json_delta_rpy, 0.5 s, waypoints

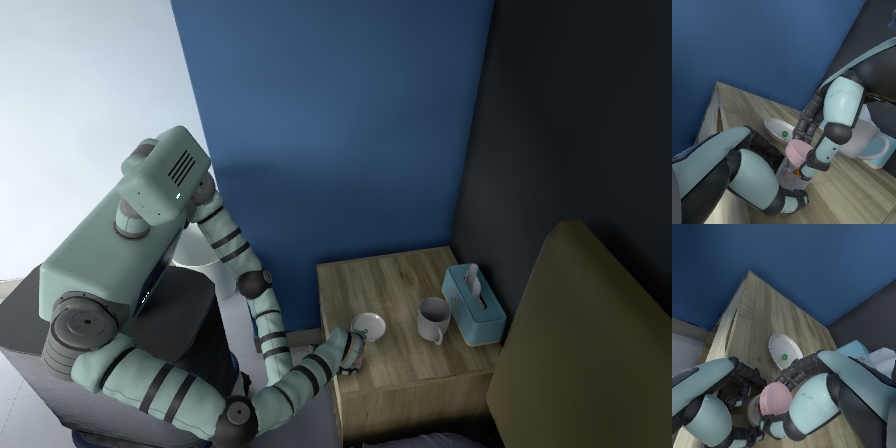R 625 51 527, 0 0 -100, 27 96 0, 35, tips 12 15 105, 20 62 106, 6 63 105. L 622 49 494, 94 16 -29, 16 -99 0, 20, tips 13 -16 105, 13 -60 105, 5 -36 62. Base. Camera 719 -598 1546, -15 74 -65, 98 17 -3

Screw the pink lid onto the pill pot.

{"right": {"position": {"x": 0.2, "y": -0.2, "z": -4.0}, "grip": 0.25, "thumb": {"thumb_x": 0.6, "thumb_y": 11.9, "thumb_z": -2.0}, "index": {"index_x": -0.7, "index_y": -5.3, "index_z": -1.0}, "middle": {"middle_x": 0.1, "middle_y": -6.1, "middle_z": -1.8}}, "left": {"position": {"x": 0.0, "y": -0.1, "z": -0.3}, "rotation": {"roll": -0.1, "pitch": -0.1, "yaw": 0.0}, "grip": 0.05, "thumb": {"thumb_x": 1.1, "thumb_y": -11.7, "thumb_z": -2.2}, "index": {"index_x": 1.4, "index_y": 12.5, "index_z": -3.1}, "middle": {"middle_x": -0.1, "middle_y": -0.2, "middle_z": -5.6}}, "base": {"forward": 0.2, "left": 0.0, "turn_left": 0.0}}
